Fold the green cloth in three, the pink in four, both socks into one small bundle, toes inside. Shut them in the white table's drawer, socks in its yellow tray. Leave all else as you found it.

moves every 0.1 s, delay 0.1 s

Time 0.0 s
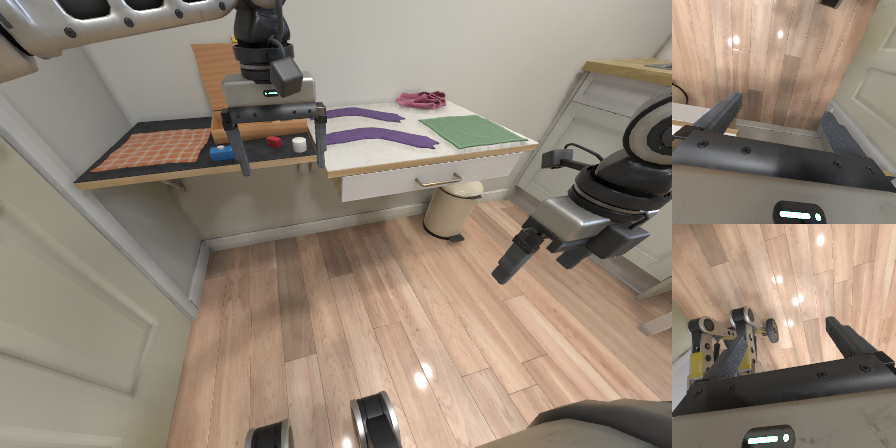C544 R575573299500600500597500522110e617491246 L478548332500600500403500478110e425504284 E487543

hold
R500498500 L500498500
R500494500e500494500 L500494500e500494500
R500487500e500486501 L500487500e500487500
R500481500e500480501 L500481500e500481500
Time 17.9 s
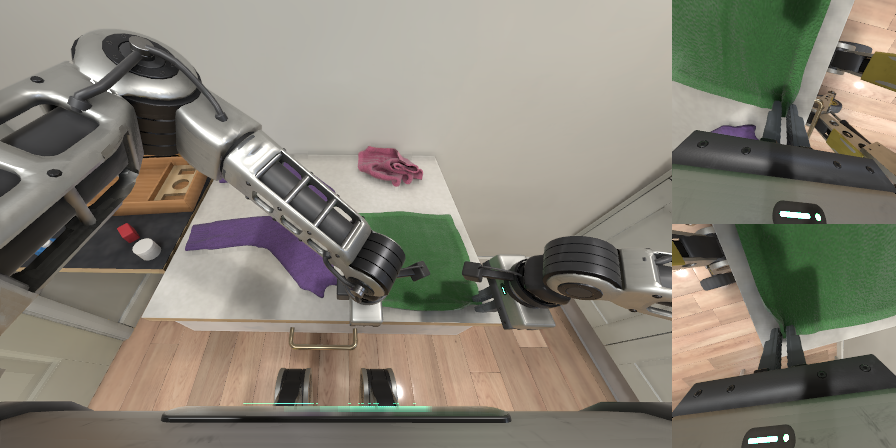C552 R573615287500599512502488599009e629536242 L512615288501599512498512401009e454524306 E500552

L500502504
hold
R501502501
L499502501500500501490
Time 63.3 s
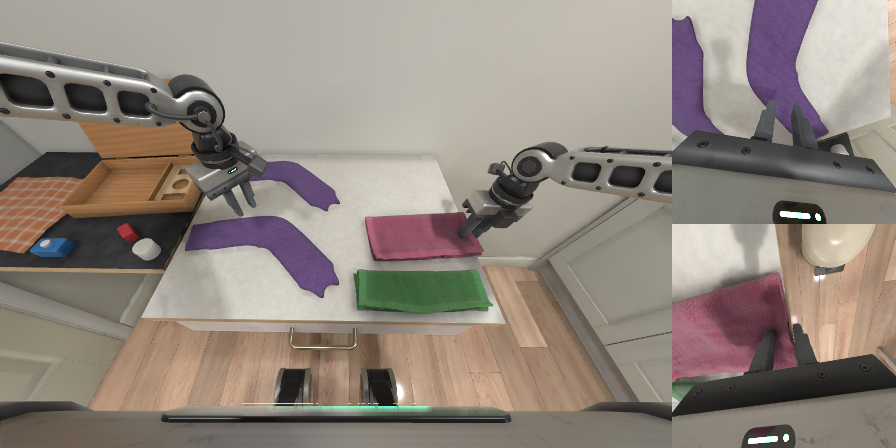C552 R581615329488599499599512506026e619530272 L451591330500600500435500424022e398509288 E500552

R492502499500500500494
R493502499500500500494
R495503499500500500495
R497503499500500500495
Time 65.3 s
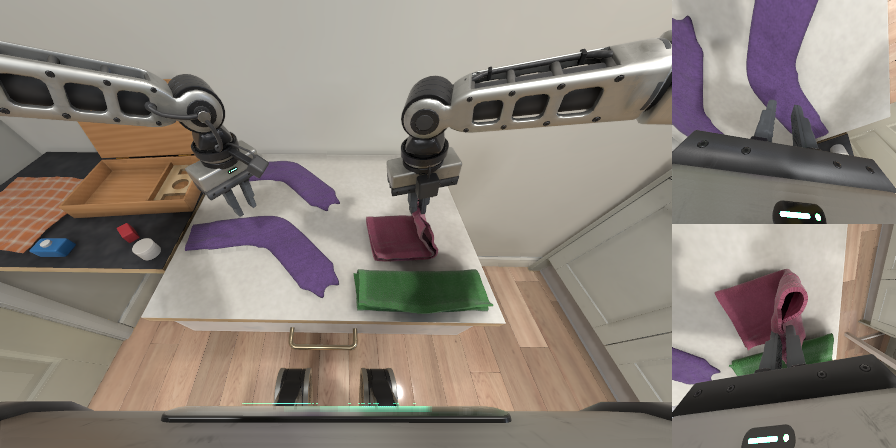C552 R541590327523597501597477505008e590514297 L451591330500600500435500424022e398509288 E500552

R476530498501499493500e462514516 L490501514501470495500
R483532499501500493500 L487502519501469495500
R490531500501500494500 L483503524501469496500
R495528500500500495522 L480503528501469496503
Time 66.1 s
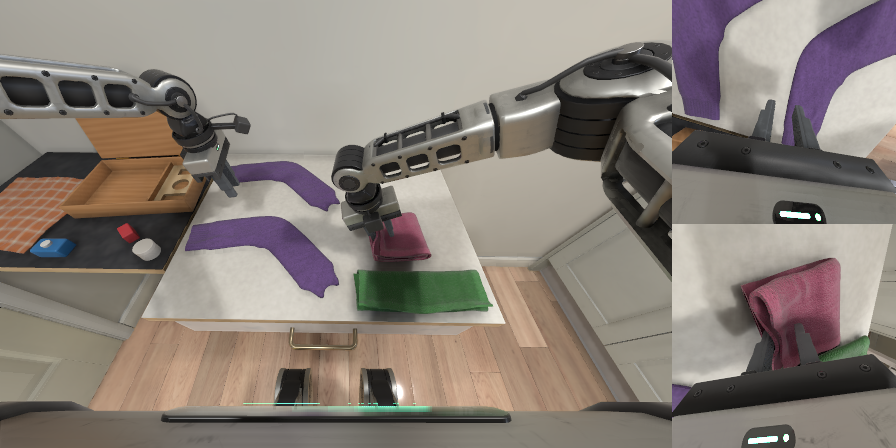C552 R528610326539592503592461505030e567525306 L438593348511599508516506401025e396513287 E500552

R498489502499497502500 L476503533501470495500
R494482506498494504507 L476504533501470495500
R485476515497489506500 L476504532502469496500
R476474523496485508513 L477505531502469496504
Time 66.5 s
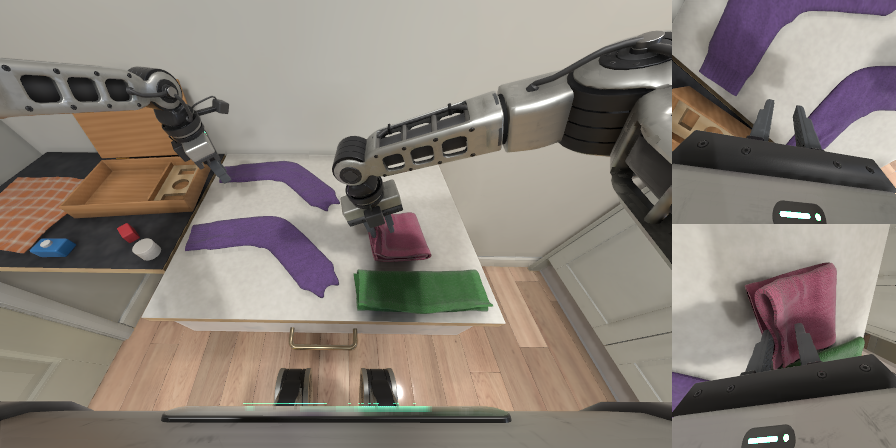C552 R527606327536593503593463510037e569523305 L427594362512598515559505419028e398517290 E500552

R466479532496483510500e484495502 L478507529501470496500
R460488539496482510513e474502503 L480509527501470496500
R460499539496482510500 L483511523502470496500
R463507535496482510500 L486512519502469496500
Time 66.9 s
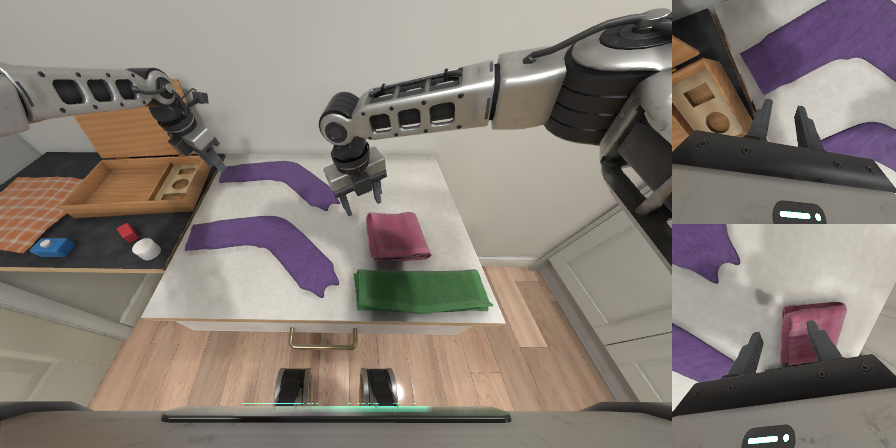C552 R513597340523597505591477534063e562521306 L418597375510597521588501453032e404523295 E500552

R470513528496482510500 L489512514501469496500
R476516521497483510500 L491511511501471496500
R484516514497485509500 L493509508502477497500
R490514509497487507503 L496507505501483498500
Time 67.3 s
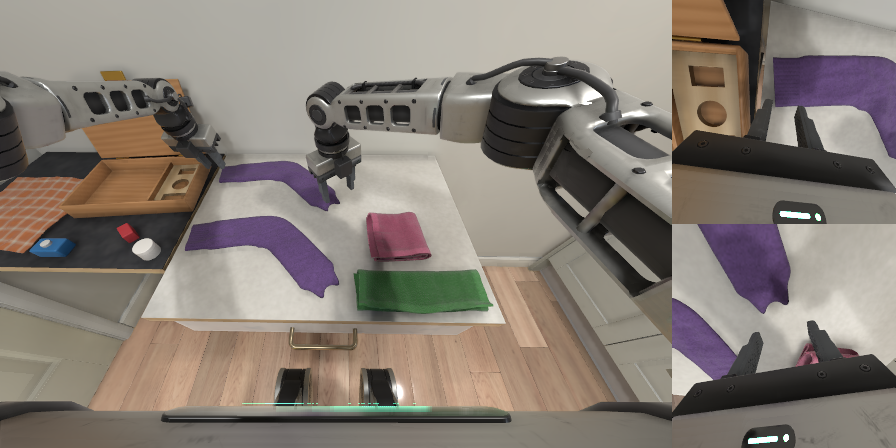C552 R500601352507600502582493557063e551530307 L413602381505596526600495497032e409528298 E500552

R495508504499492504500 L498504502500491499500
hold
R500500500
hold
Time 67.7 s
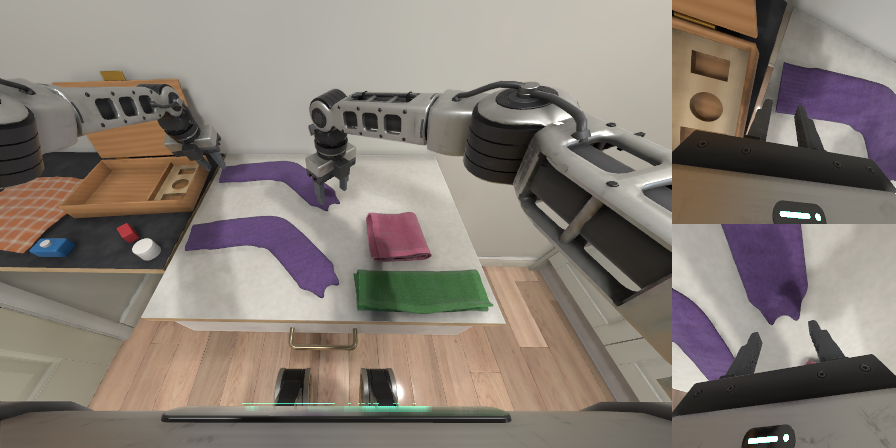C552 R497605354500600500574499567066e549534306 L412604383503596528599493512032e410529299 E500552

hold
hold
R499509501 L500509501
R498519503499500501500 L501519501
R498524503 L502525501
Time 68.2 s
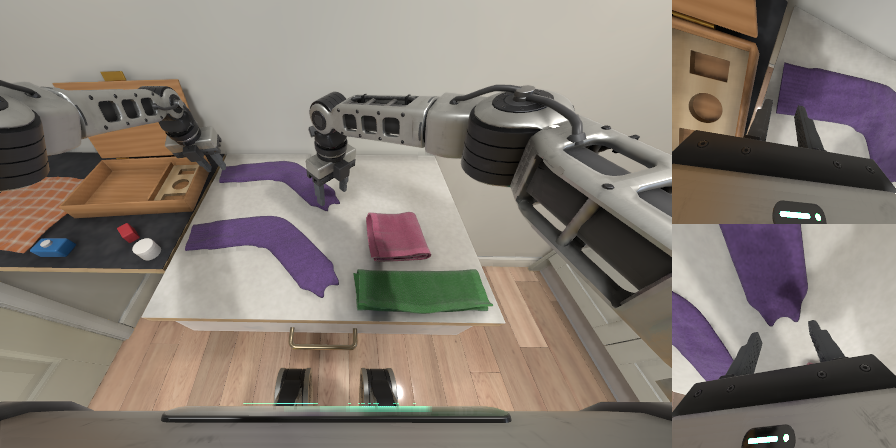C552 R497607355500600500574499567066e548535306 L412606383503596528599493512032e411530299 E500552

R498522503 L502523501
R498516502 L501516500
R499509501500500500477 L501509500501500500489
R500504500500502500500 L502504501
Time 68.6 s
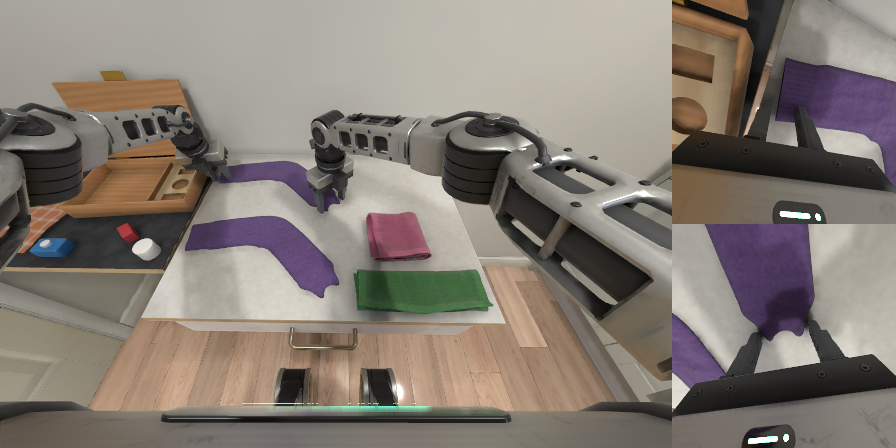C552 R496615356500600499574501567066e544541305 L412615383503596528599493512032e414537300 E500552

R500501500500502500461 L505502501500500500480
L507502501
R500500501500500500490 L506502500500500500495
R500500501500499500490 L505502500500500500495
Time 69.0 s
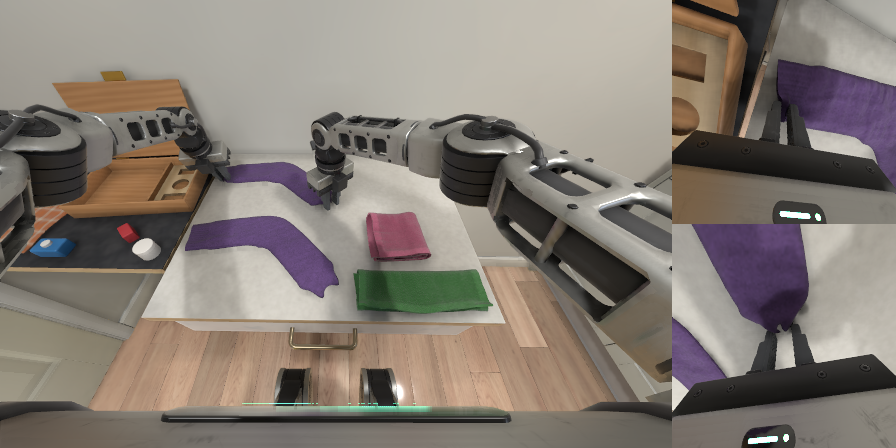C552 R496616356500600499575501566012e543542305 L414615384503596529599493512004e415537300 E500552

R500500500500498500494 L503502500
R500500500500499500494
hold
hold
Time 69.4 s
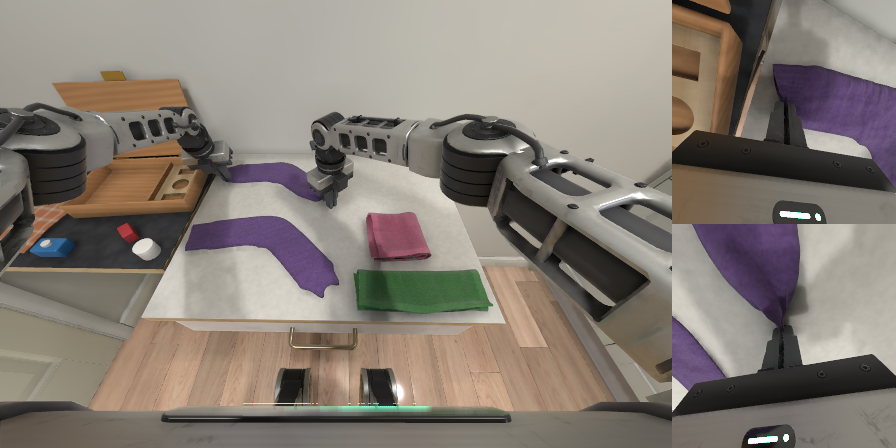C552 R497616356500600499574501567004e543542305 L415615384503596529599493512004e415537300 E500552

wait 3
R500493494 L501495494498500500500
R500485486e519483505 L500488486497500500500
R500479476 L498480475497500501500e468472486
R499477467 L498478465497500501500e461472478
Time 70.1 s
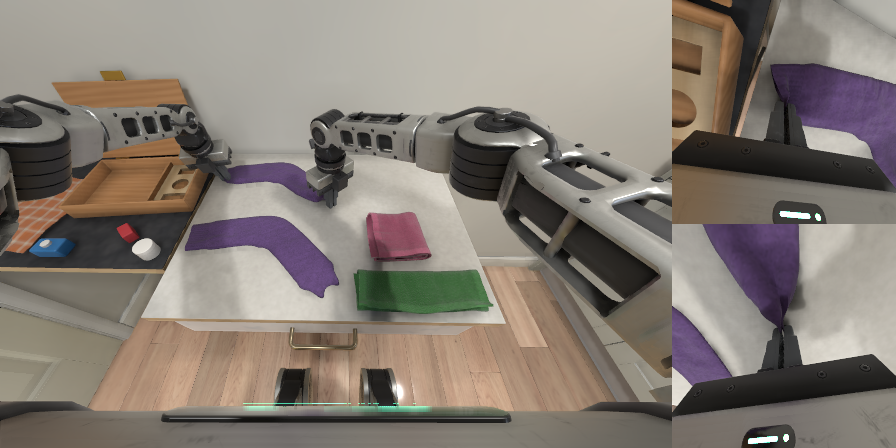C552 R496613353500600500574501567004e547538305 L416613381503596527599493512004e412533299 E500552

R499481459 L499481458497500500500e459478473
R500488453 L500487454497500500500e463483471
R500495450 L500494451497500500500e466489469
R499497450 L499498450497500501500e469496468
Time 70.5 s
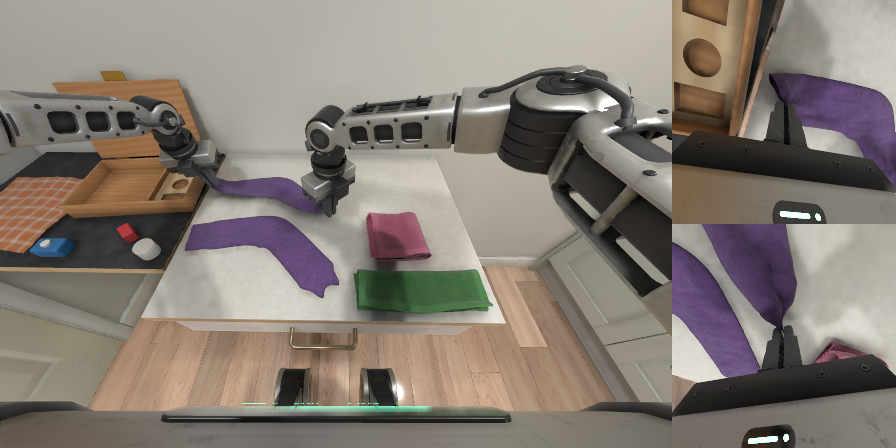C552 R496605337500600500575500567004e559530307 L415605364502597523599495513004e395523288 E500552

R498500450 L499501449496500501500
R498502450 L499503450496500500500
R499505451 L499507450496500500500e478508469
R499509453 L499511452497500500500
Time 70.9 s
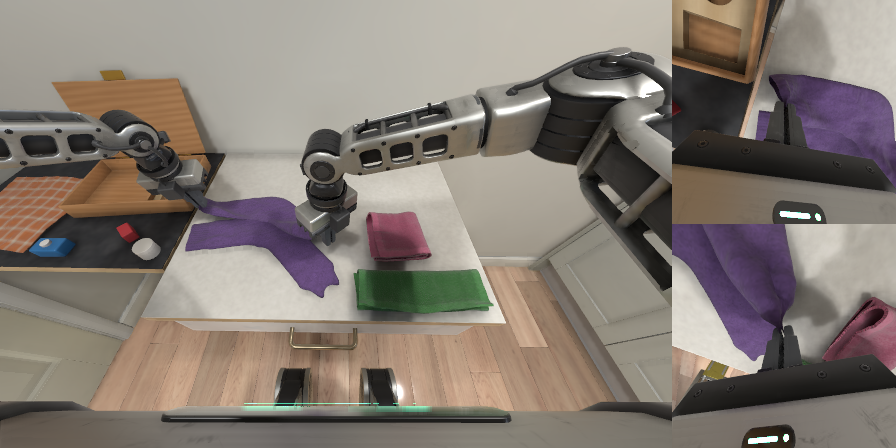C552 R496604315500600500575500567004e564527306 L415604343501598519599496513004e383521274 E500552

R499514459 L499515459497500501500
R499517467e494506501 L500517468497500501500
R500516477e493506501 L500516478e497506494
R499512485500500500537 L499512485499500500518e495508492
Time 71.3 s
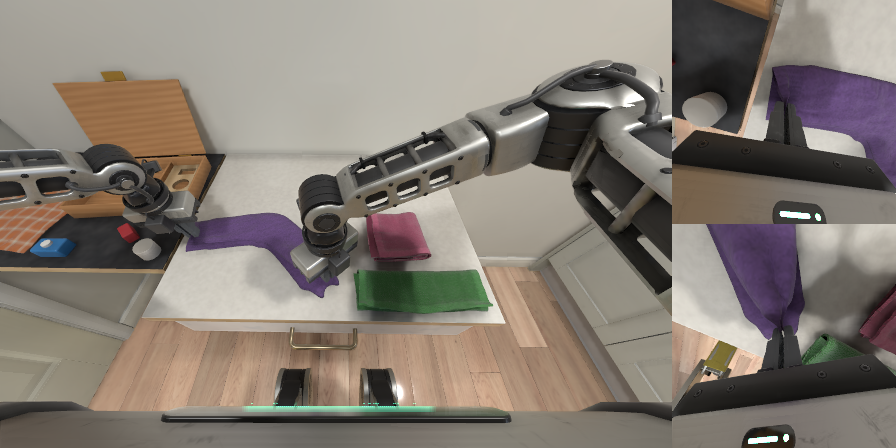C552 R495610298500600500575500567004e562529307 L415610325500599515599498513004e377525264 E500552

R499506492 L500506492
hold
R500499501 L500498501
R500497501 L500496501
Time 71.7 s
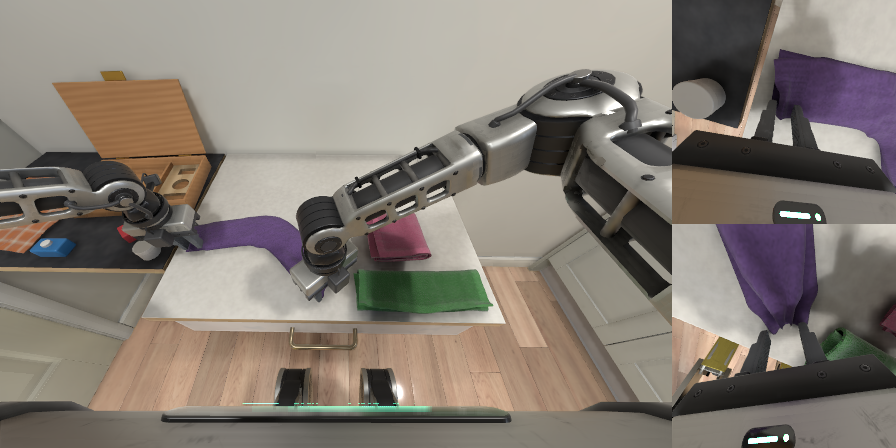C552 R495613293500600500575500567041e561531307 L414614321500599514599498513022e376528261 E500552

R501494501 L501493500
R501492502 L503489499500501500500
R501488503500498500500 L506482498500508500500
R501484504500496500500 L509476497499517501500
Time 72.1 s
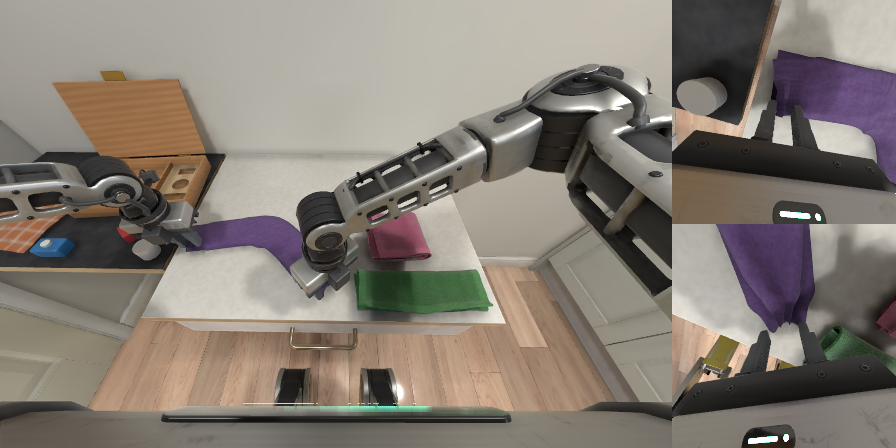C552 R495611294500600500575500567041e562530307 L415611321500599514599498513022e375527260 E500552

R502480508500495500500 L517474494499525502500
R502478513500495500500 L526475493499529502507
R504479519500494500500 L535481490499530502500
R505482525500494500500 L540488488499531502509
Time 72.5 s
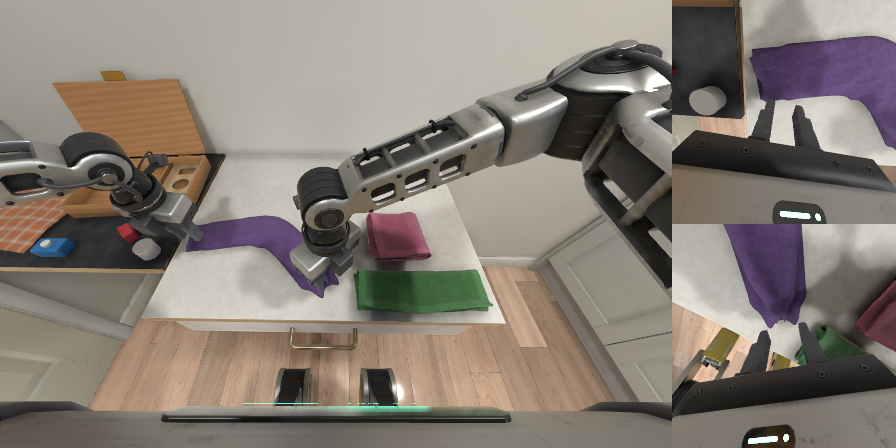C552 R496603298500600500570500571041e564525306 L422600319503599513598500480029e375525260 E500552

R506488530500494500500 L541495487499531502500e512491523
R506493533500494500500 L542498488500531502509
R507497533500494500500 L542499488500531502500
R507499533500494500500 L542499487499531502509
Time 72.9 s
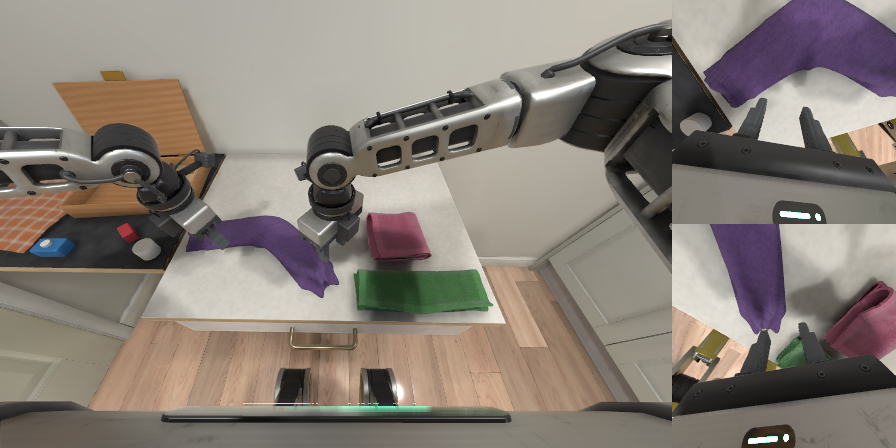C552 R498597310499600500563501578041e568522306 L440597314505599510579503438047e380521269 E500552

R507500533500494500500e500500500 L542499487499530502500
R507500534500494500500 L542500487499530502509
R507500534501494500500 L542499487499531502500
R507501533501494500500 L542499487499531502508e532494530
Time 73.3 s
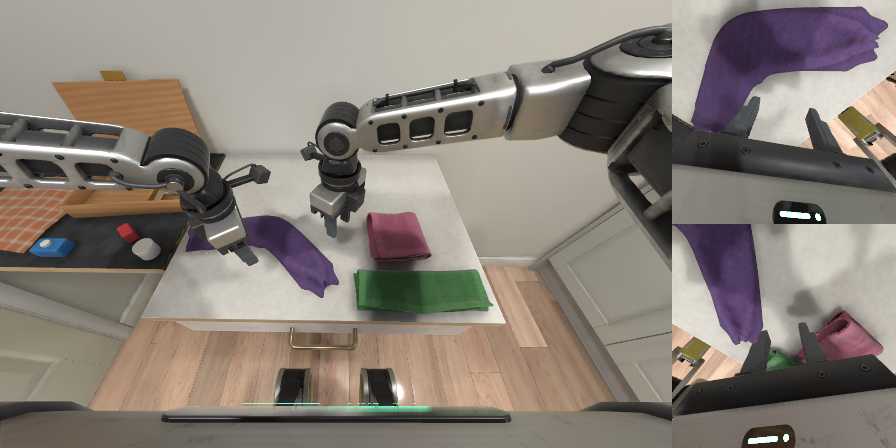C552 R501597324499600499556501583041e569523305 L458596308505600507543504410065e390520282 E500552

R506500531501494500500 L542500487499530501500e535494528
R506500529500494500500 L541500488499530501500e538496526
R505500527500494500500 L539502488500531502500
R505500525500494500500 L536505489500531502500
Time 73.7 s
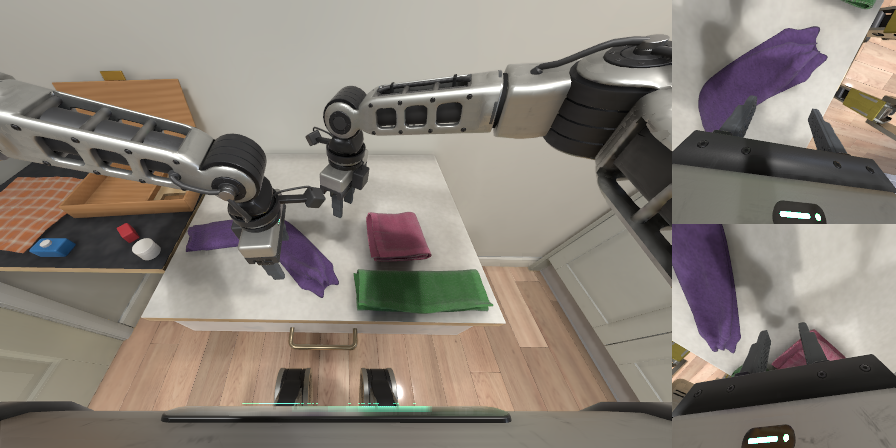C552 R504597337499600499548501588041e567525306 L475596303505600504498504400073e405518295 E500552

R504500521501494500500 L531508490499530502500
R504500519501494500500 L526511492499530502500
R503500516500494500500 L520513494499531502500
R503500513500494500500 L515512496499530501500
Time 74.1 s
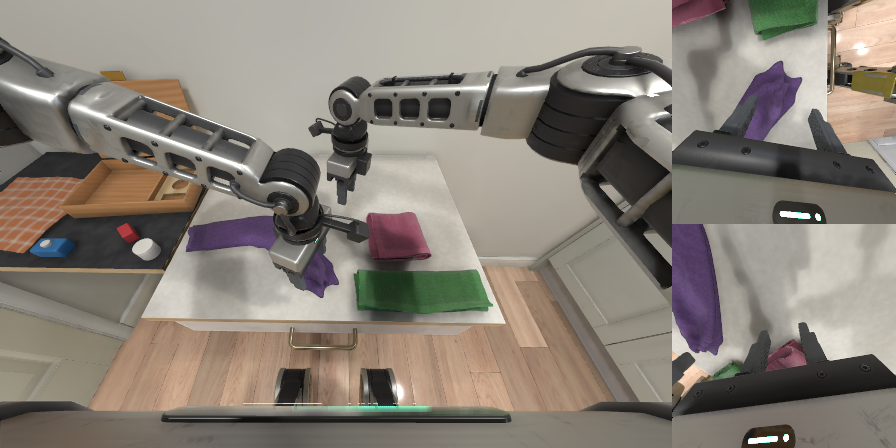C552 R506597347499600500540501592041e564527306 L489600298502600501454502411073e420520302 E500552

R502500510501495500500 L511510497500523501500
R501500508 L507508497500515501500
R500500504500499500500 L504505498500508500500
hold
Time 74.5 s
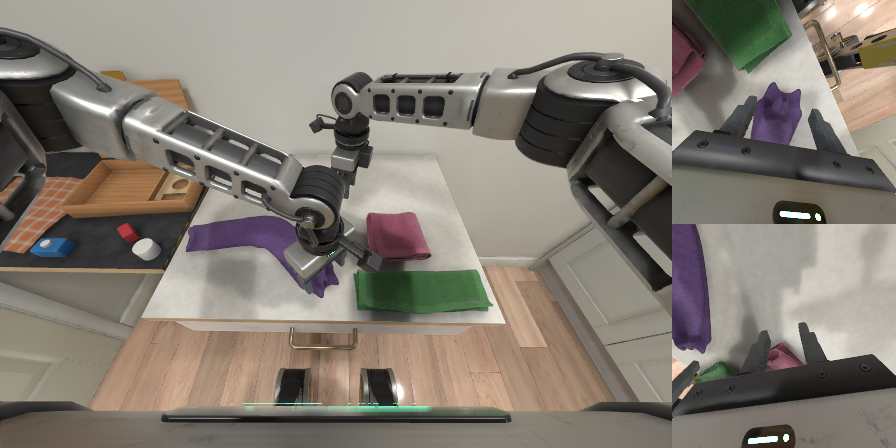C552 R507597352499600500534500594041e562528307 L494604297500600500426500432073e428523305 E500552

L500500500500500500500
hold
L500501500
L499508501e503501500
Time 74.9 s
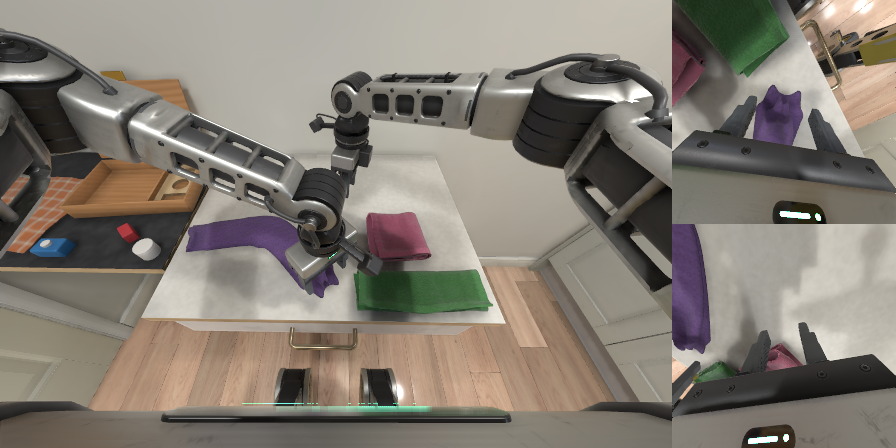C552 R507597352499600500533501594041e562528307 L495605297500600500425500434073e428523305 E500552

Re500497500 L499518502
L499522503
L499522503500499500500
L499518502
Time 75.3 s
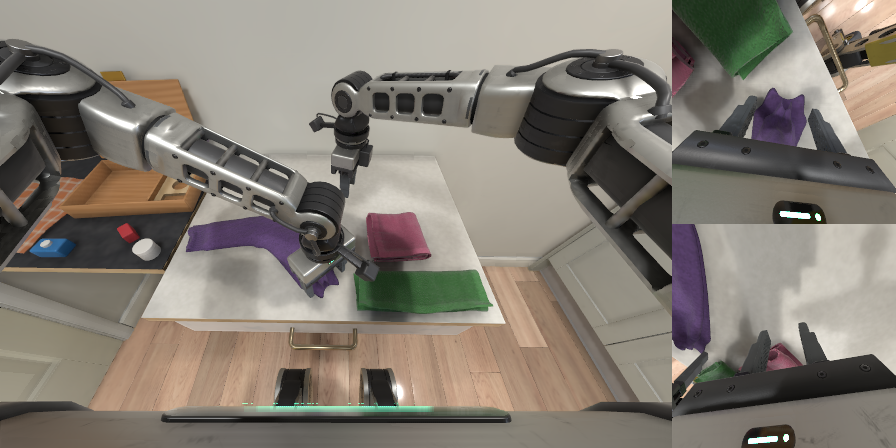C552 R507597352499600500534501594041e562528307 L494612298500600500425500434073e429525305 E500552

L499510501500500500483
L500504500500502500500
L500501500500503500469
hold
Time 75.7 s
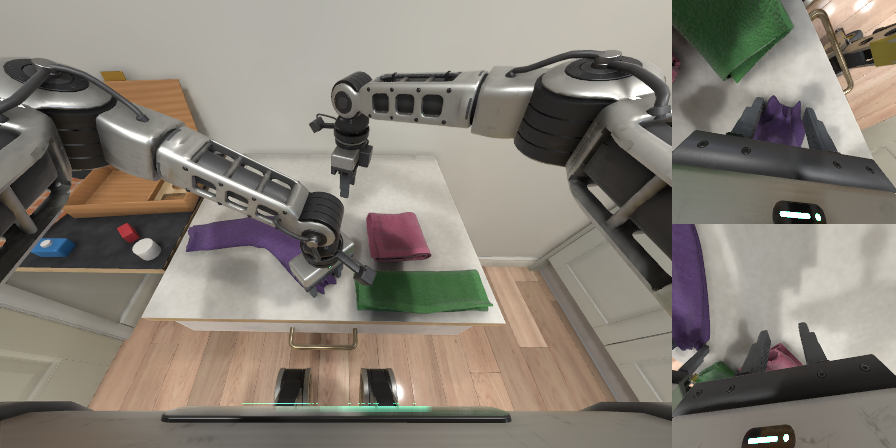C552 R507597352499600500534501594041e562528307 L494616298500600500424500435041e430528305 E500552

L500500501501500500490
L501500501501499500490
L501501500500499500490
L500500500500498500490
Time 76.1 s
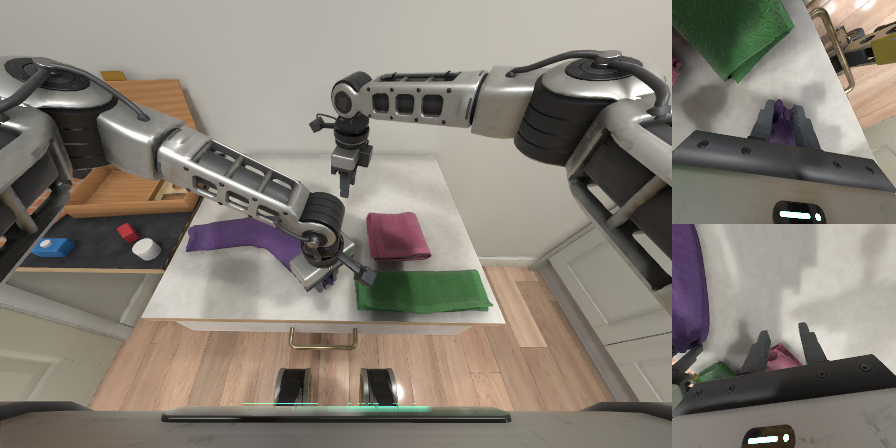C552 R507597352499600500534501594041e562528307 L494616298499600500424500435027e430528305 E500552

L500500500500498500490
L500500500500499500492
L500500500500500500494
hold
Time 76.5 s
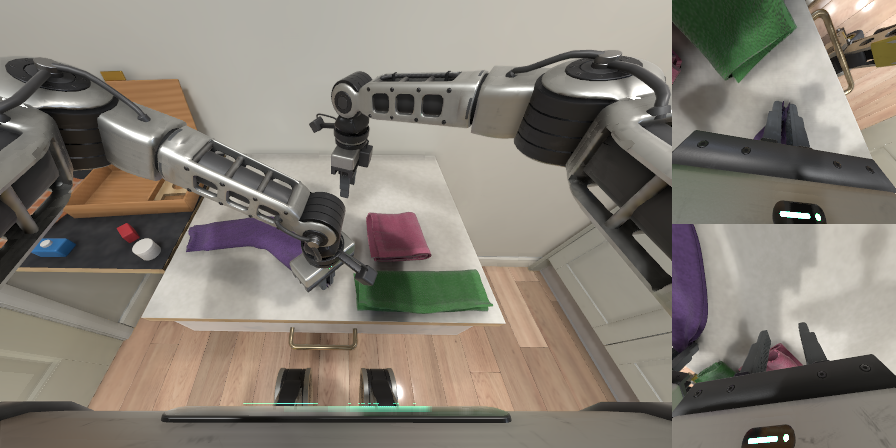C552 R507597352499600500534501594041e561528307 L494616298499600500426500433006e430528305 E500552

hold
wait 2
L499489501498496497500
L497477502496493494500
R500500500 L493470505494491493500
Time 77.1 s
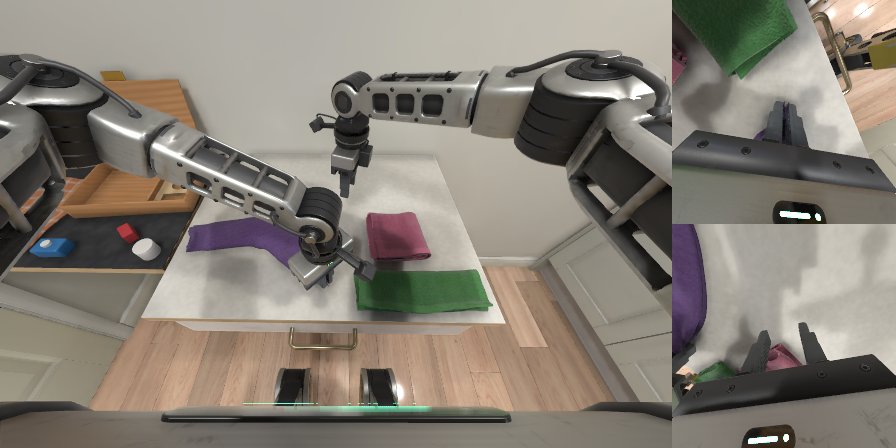C552 R507597352499600500534501594041e561528307 L494612298502600499428501431006e429527305 E500552

L489468507493490492500
L484467511492489492500
L478467516492488492500
L471469520491487492500
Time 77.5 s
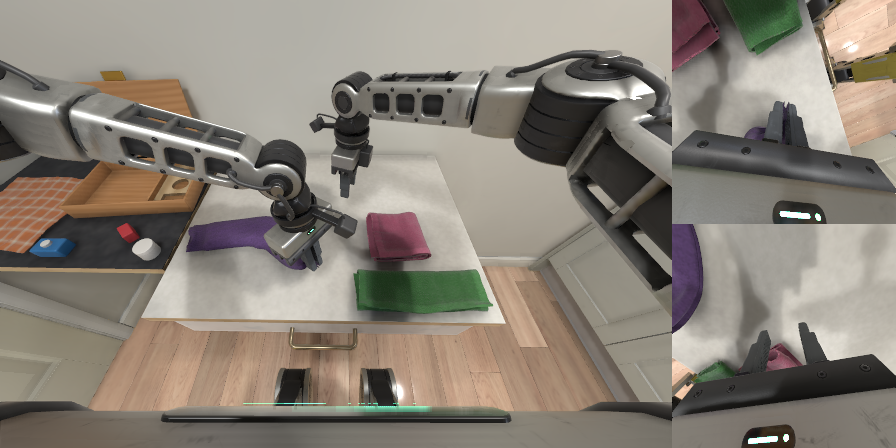C552 R507597352499600500534501594041e562528307 L488599302515598489439501421006e414523300 E500552

L466473523490487492500
L462479526489487492500
L459486529488487492500
L457494530487487492500
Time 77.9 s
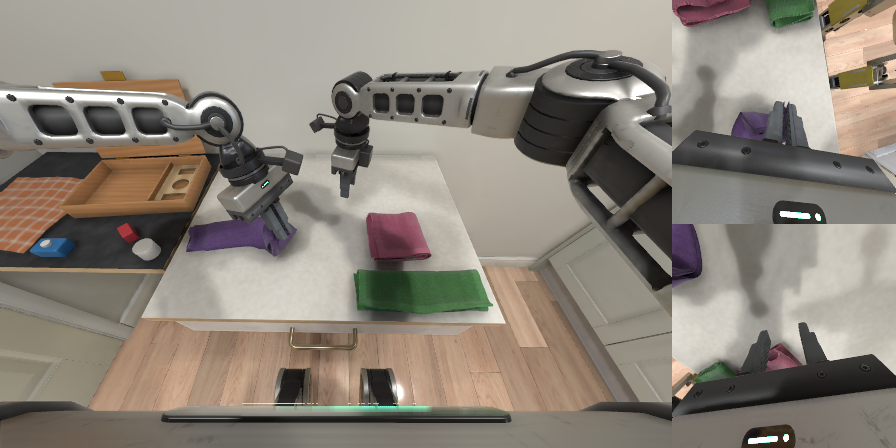C552 R507597352499600500534501594041e562528307 L473588313530593479455494411006e397522290 E500552

L458502529487488493500
L461511527487488493500
L464518525487488494500
L469524522487489495500
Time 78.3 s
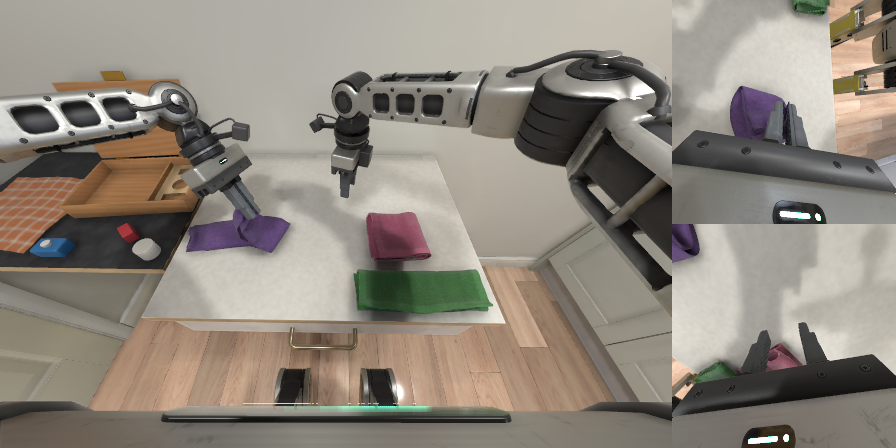C552 R507597352499600500534501594041e562528307 L456590325545584469471481406006e391528284 E500552

L475527518488490495500
L481530513488491496500e514518511
L486531509489492496490
L492530506490493497500
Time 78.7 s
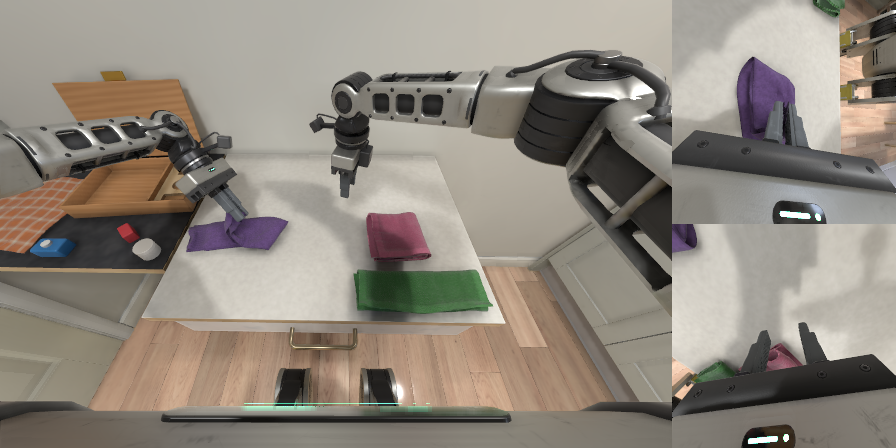C552 R507597352499600500534501594041e562528307 L446602331556573461482465408006e395536287 E500552

L496527504491494497535
L498515502494496499500
hold
L499499501
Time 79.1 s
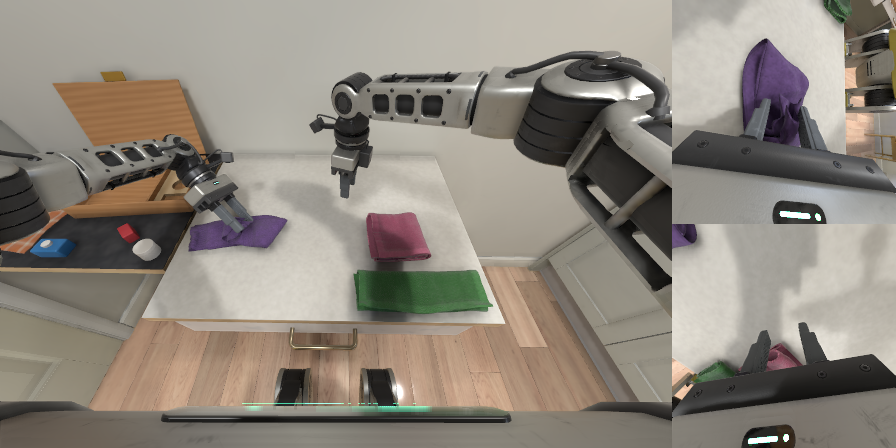C552 R507597352499600500534501594041e562528307 L444610333561567457487456411040e401545291 E500552

L500499500
L500496500500498502500
L501493501501494505500
L503490502501486511500
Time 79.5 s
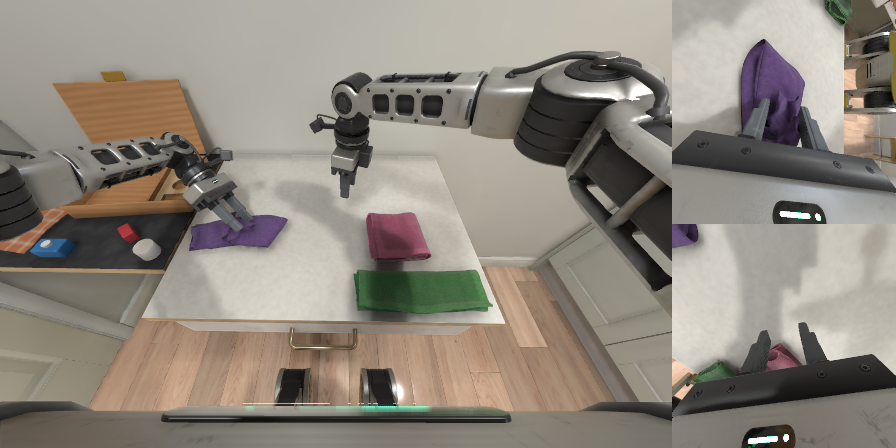C552 R507597352499600500534501594041e562528307 L444609333561568459490455411040e400544290 E500552

L505487502501479517504
L510485502501475519500
L515485501501474519508
Re500500501 L519488500500473520500e496471497
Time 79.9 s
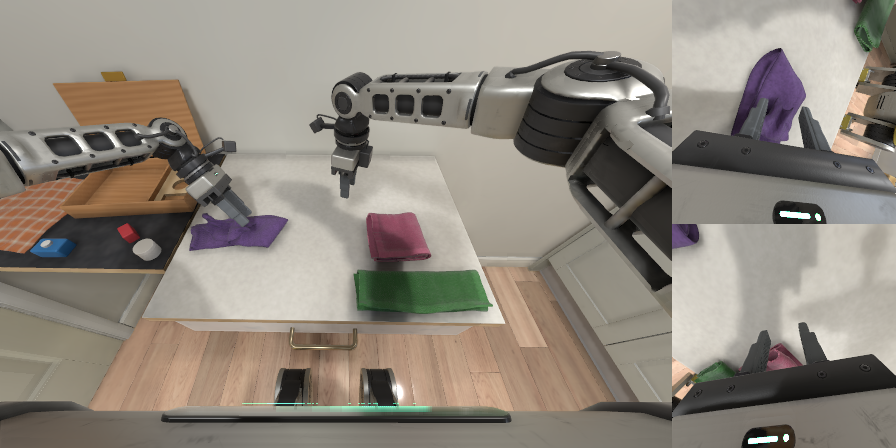C552 R507597352499600500534501594041e562528307 L447603334552582478528459413050e392535285 E500552

L521492499500473520505e505470505
L521496499501474520500
L519499499501474520500
L516500499501473520500
